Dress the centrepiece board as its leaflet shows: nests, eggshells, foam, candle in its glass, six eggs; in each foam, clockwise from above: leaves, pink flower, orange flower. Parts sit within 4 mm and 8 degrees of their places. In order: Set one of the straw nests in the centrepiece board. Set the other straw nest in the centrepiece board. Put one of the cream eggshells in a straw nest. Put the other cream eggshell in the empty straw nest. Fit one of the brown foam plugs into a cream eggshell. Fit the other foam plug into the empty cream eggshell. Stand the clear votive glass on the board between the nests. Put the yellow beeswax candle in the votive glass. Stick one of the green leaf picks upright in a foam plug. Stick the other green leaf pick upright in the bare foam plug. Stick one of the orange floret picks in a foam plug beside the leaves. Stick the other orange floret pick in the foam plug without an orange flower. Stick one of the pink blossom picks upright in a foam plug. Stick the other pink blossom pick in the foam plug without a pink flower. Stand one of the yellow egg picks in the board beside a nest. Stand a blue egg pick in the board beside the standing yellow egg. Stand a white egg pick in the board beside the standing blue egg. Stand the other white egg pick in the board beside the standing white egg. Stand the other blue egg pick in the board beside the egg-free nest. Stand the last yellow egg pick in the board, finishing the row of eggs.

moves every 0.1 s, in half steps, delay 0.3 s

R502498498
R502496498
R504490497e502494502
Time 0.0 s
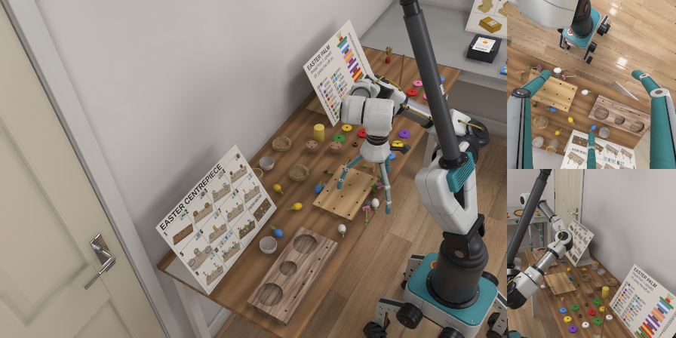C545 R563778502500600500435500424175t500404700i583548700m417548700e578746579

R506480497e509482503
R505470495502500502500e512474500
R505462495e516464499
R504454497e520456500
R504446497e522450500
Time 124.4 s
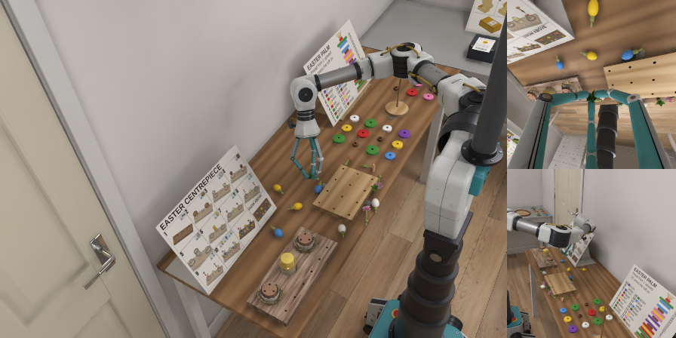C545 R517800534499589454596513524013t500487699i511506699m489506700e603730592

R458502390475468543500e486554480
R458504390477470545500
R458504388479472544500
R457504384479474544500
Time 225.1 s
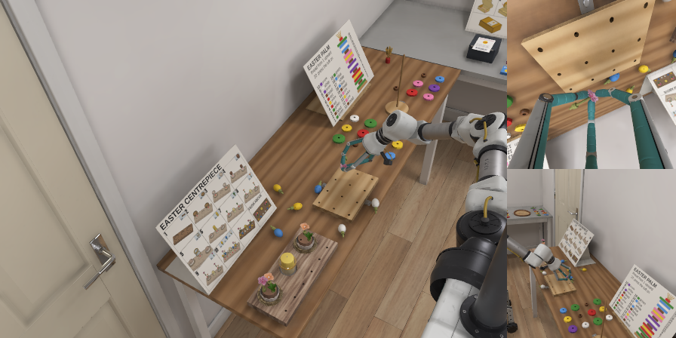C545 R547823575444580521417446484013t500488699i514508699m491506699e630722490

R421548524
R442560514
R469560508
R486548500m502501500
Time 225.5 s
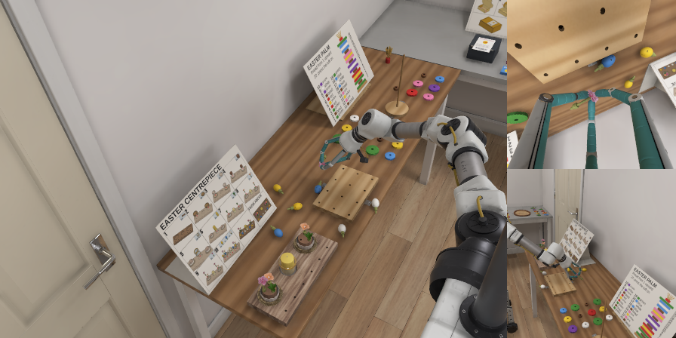C545 R531827581444580520417446484013t500488699i514507699m491506699e610730493

R498532498
hold
hold
hold
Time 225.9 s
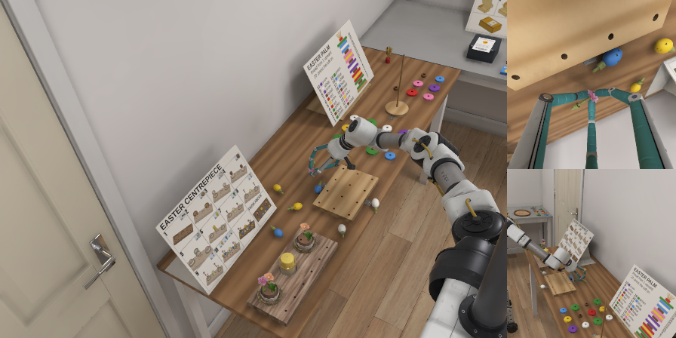C545 R525838583444580521417446484013t500488699i514507699m491506699e600741492

R501494492
Ri492495497m501501499
hold
hold
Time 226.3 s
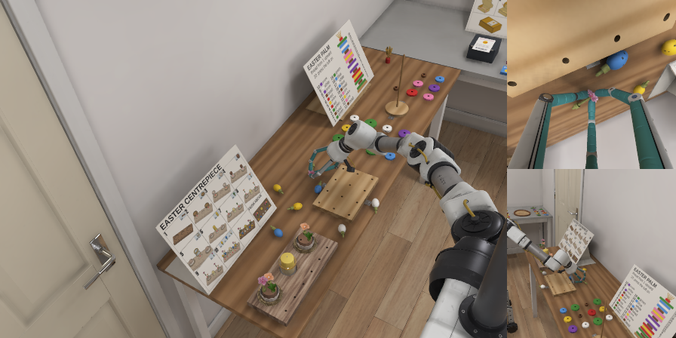C545 R525839583444580521417446484013t500488699i514507699m491506699e599741491

hold
hold
hold
R505496493
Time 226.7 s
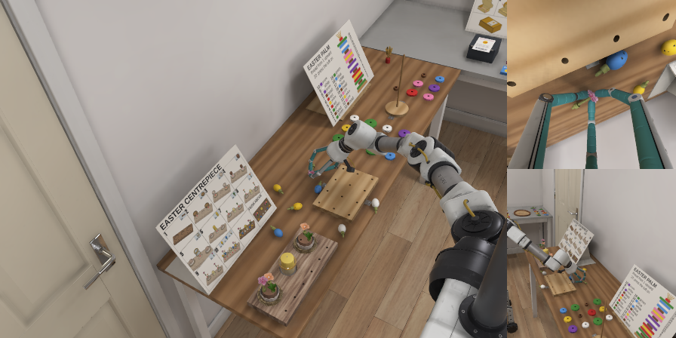C545 R525839583444580521417446484013t500488699i513507699m490506698e600741492

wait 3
R501494494t500502499i495496498m501500500
Rt500501500i498499500
Rt500499500i501500500m499500500
Rt500498500i501500500m499501500
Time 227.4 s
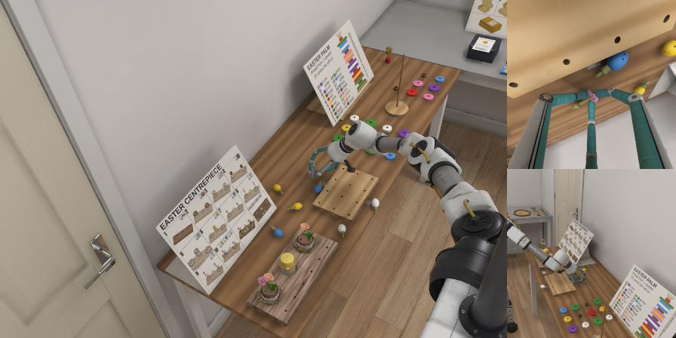C545 R526839583444580521417446484013t500488699i513507699m490506698e600741491

Rt500497500i502501500m498502500
Rt500497500i502501500m497502500
Rt500494500i505503500m494504500
Rt500492501i506504500m492505501
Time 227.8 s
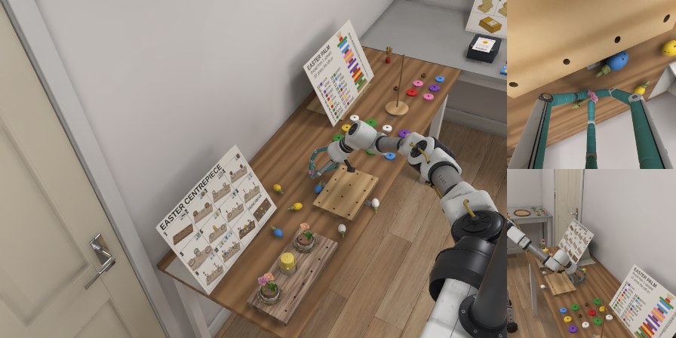C545 R526839583444580521417446484016t500486699i515508699m489506699e600741491

Ri504503500
hold
R503494493t500497500m498501500
R503486493
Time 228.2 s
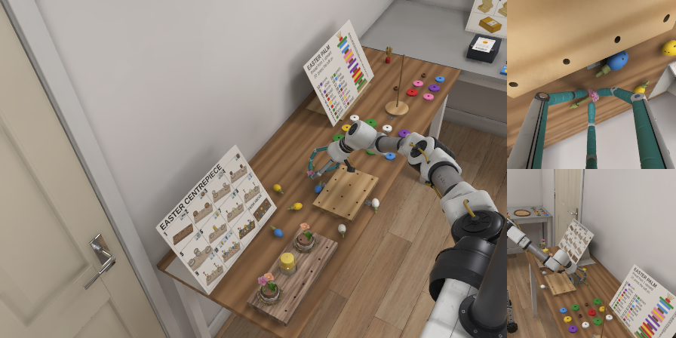C545 R526839583444580521417446484032t500479699i521512699m481511699e600741491

R503476493t500497500
R501464494
R501456494t500501500
R501458494t500501500
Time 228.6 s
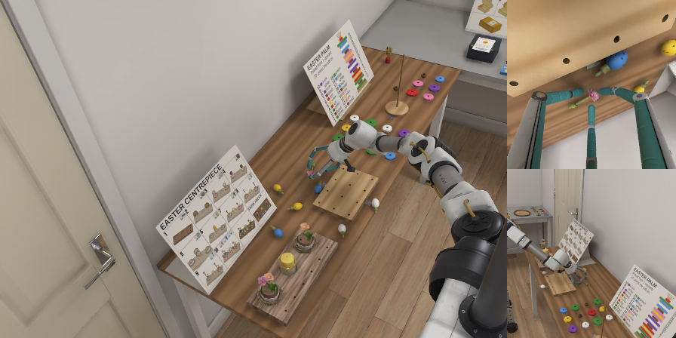C545 R526838583444580521417446484035t500476699i521512699m480512699e601740492

R501466494
R501478494
hold
hold
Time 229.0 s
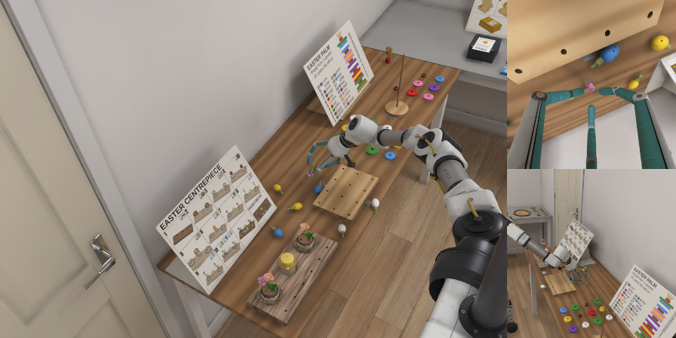C545 R526831583444580521417446484035t500476699i521512699m479512699e604734493

hold
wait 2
R501486494507496495500t500505500i496497500m504498500
R501478492516488487500
R498470488528478475500t500505500i496498500m504498500
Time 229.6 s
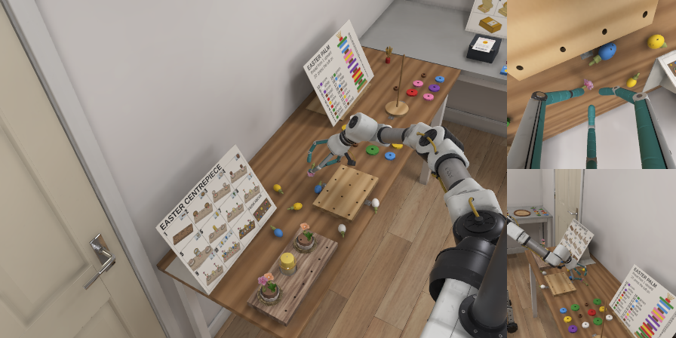C545 R526831583444580521417446484035t500476699i521512699m479512699e605734493

R495472485538468463500i497499499m502498499
R493474485545460454500t500506498i492496497m508495497e487454508
R491476483547456445500t500501500i499499500m501499500e477460506
R491476485546454441500t500504499i495497499m505497499e467468506
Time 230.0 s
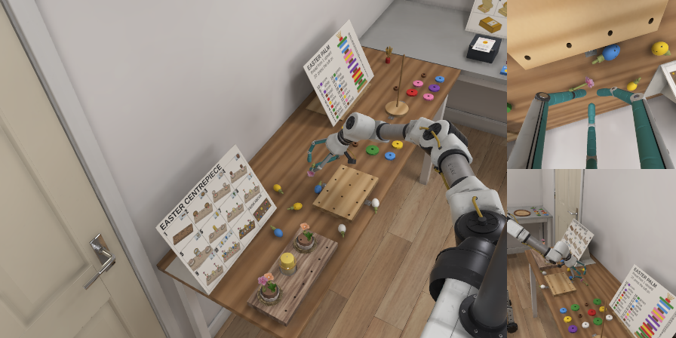C545 R526827582452583527414461467025t500482699i516509699m484510699e607726494

R491476485546454437500t500497501i503502502m497502502e456470506
R494484487541454436500e446482505
R492494489537454435500e440498503
R491506494532458438500e433512500
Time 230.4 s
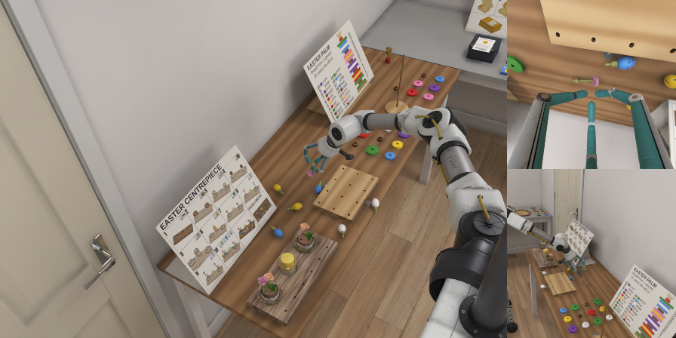C545 R525824581472587541421504438016t500485699i512507698m488507698e603718496

R489514494525466445500
R489524496518478462500
R491526497509488480500
R498520498
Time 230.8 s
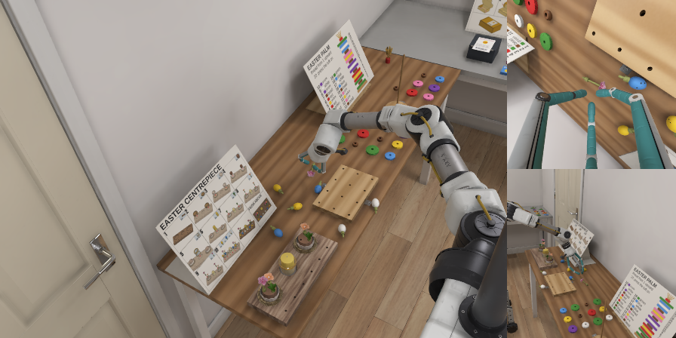C545 R525825581491584554449543425022t500482699i515509700m485509699e593717496

hold
hold
R499496496
hold
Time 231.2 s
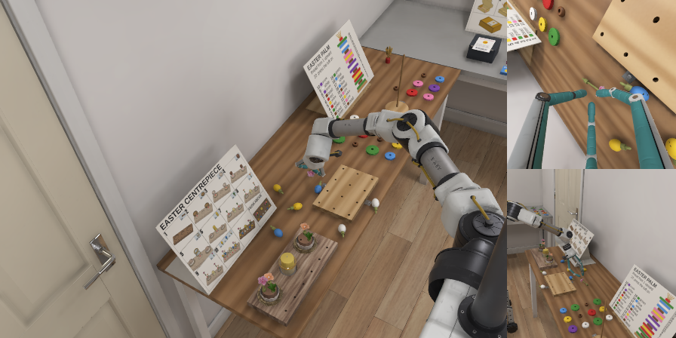C545 R524829581496582557457550425022t500482699i515509700m485509699e587719495

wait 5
R502496498
hold
hold
hold
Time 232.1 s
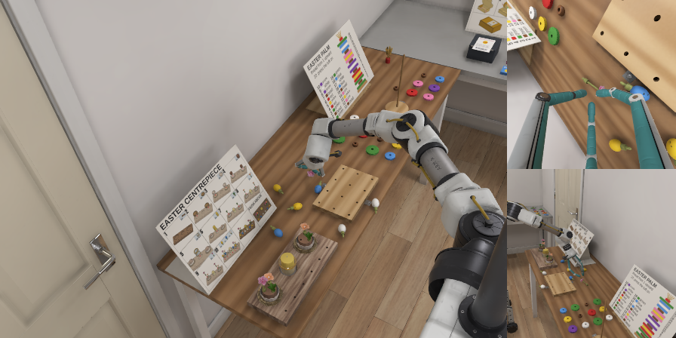C545 R524829582496582557457550425022t500482699i515509700m485509699e587719495

R510510510502496498500
R517522527502492498500
R520534535502490498500
R515534530502490500500
R507532517
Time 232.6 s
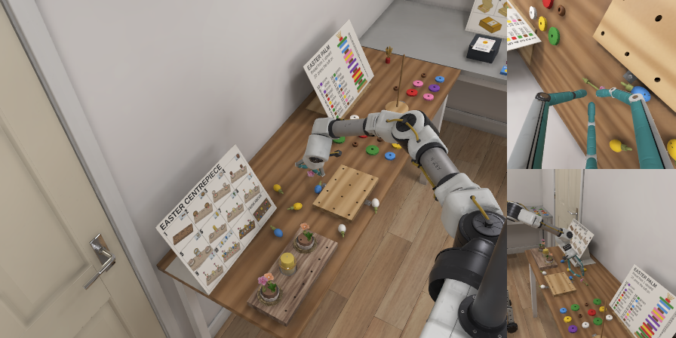C545 R525831584496582557459550424022t500482699i515509700m485509699e586721495

R499528504
R494520499
R495514497
hold
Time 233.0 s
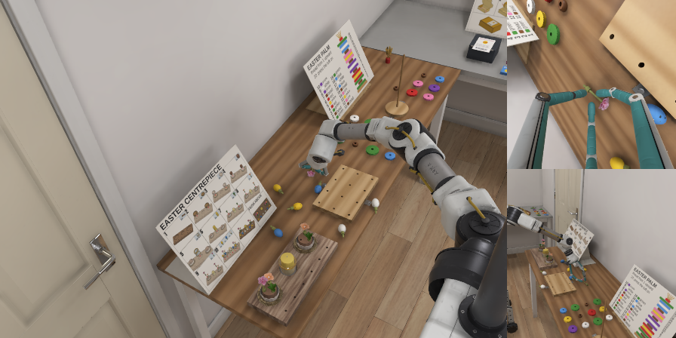C545 R526838589493582557462551422022t500482699i515509700m485509699e584728494

R501500494500498500500
hold
hold
R501496494
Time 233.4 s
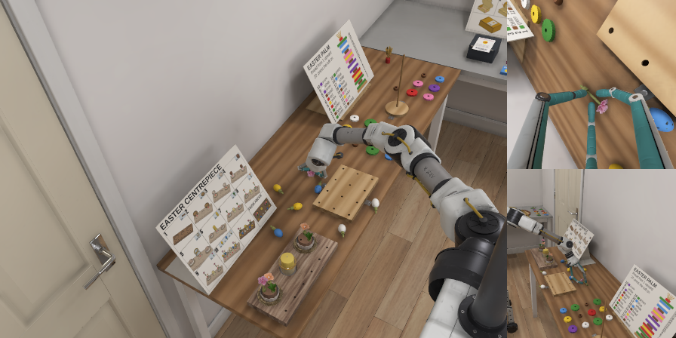C545 R525840589493582557463551422022t500482699i514508699m485509699e583730493

Ri502501500
hold
hold
Ri502501501
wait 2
R501496494t500504500i497498500m504498500
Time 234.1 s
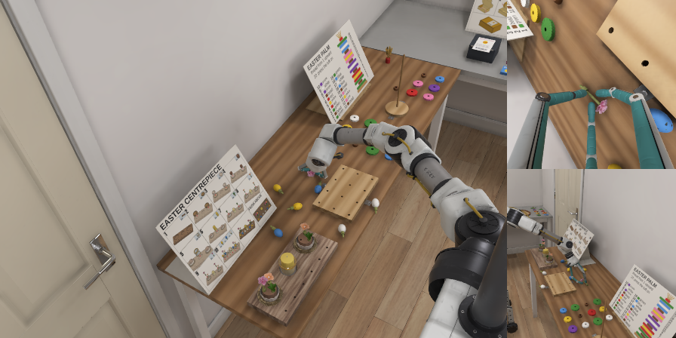C545 R526840589493582557463551422022t500482699i515508699m485509699e583730493

Ri496498500
Rt500504500
Rt500503499i495498498m505497498
Rt500506498i492495497m508495497
Rt500501500i499499500m502499500
Rt500503499i496498499m504498499
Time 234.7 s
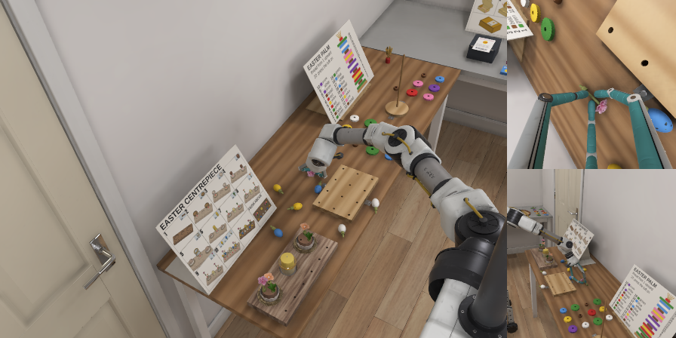C545 R526840589493582557463551422010t500488699i509505698m491506698e583730493

R501498494t500497502i504503502m496503502
Ri504503502m496503502
Ri504504502m495504502
Ri501501500m498501500
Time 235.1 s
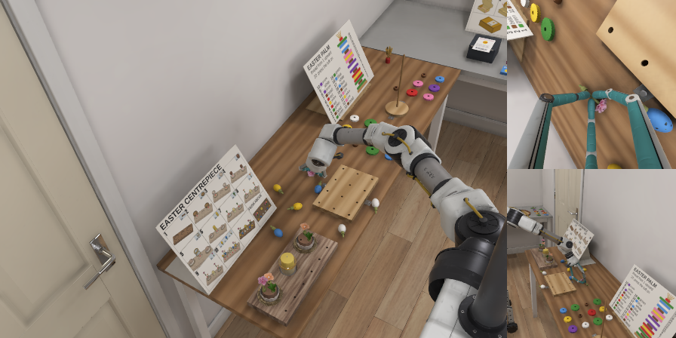C545 R526840589493582557463551422006t500490698i508504698m492504698e583730493

R501496496m500500499
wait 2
Rt500506499i497498500m504498500
hold
Rt500505500i497498501
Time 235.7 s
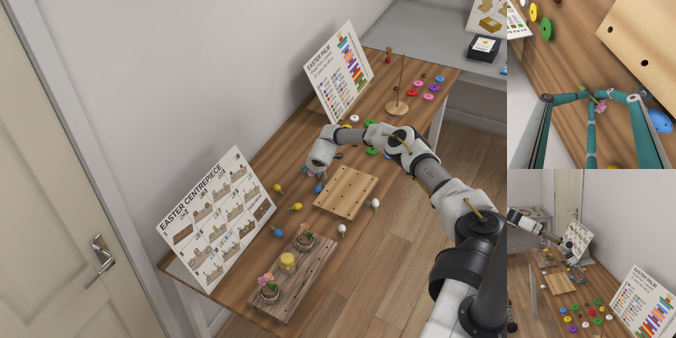C545 R525841589493582557463551422013t500487700i511506699m489507699e583731493

Rt500499500i496498500m504497500
Rt500498500i496498500m500499500
Rt500502499i498500499m501499499
Rt500507498i495498498m505498498
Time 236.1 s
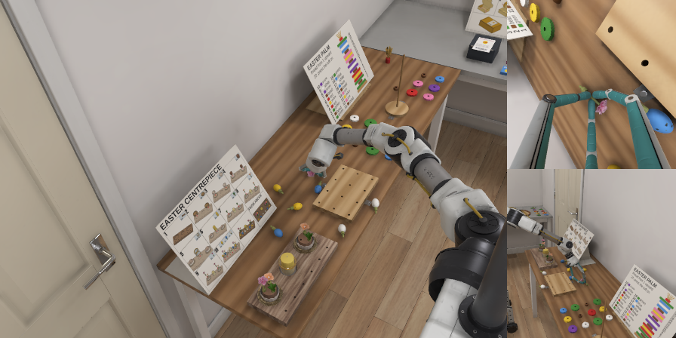C545 R525841589493582557463551422005t500492700i508504700m492505700e583731493

Ri495498498m506497498
R501490494t500504499i494497498m506497498
R501484494m506497498
R501472494
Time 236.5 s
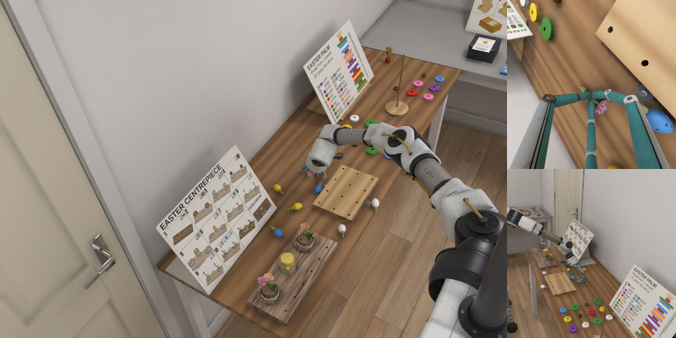C545 R526841589493582557463551422003t500493699i507503699m492504700e583731493

R501464494
R501462494
R501466496
R501476496
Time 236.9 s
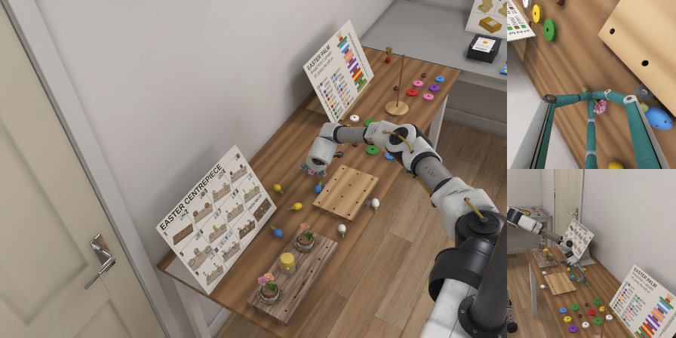C545 R525838589493582557463551422002t500494699i506503699m492504699e584728494

hold
Ri494498498m506499498
hold
hold
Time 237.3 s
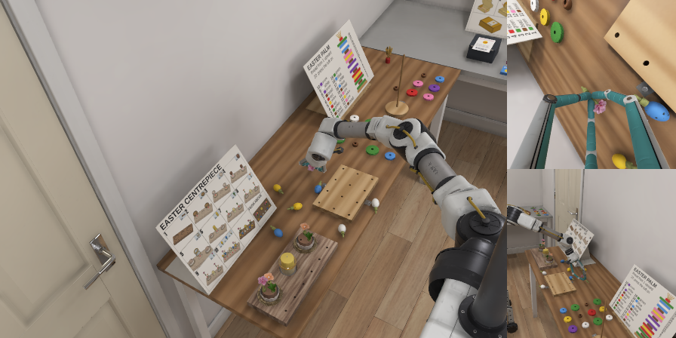C545 R525833589493582557463551422002t500494699i506503699m492504699e586725494

R501478492
R500456486501496496500i495498498m506499498
R498428476502486486500
R494408465501474473500
